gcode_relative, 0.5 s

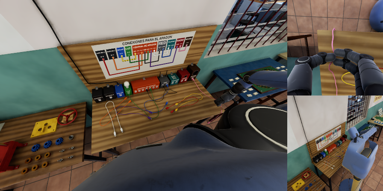R 323 -893 66, 1 0 -100, 8 100 0, 0, tips 0 -10 159, 15 6 160, -15 5 160. Base. Head -20 54. Camera 120 -37 884, 55 -19 -81, -34 -94 -1

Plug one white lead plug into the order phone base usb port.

G91 G1 X61.0 Y4.7 Z76.9
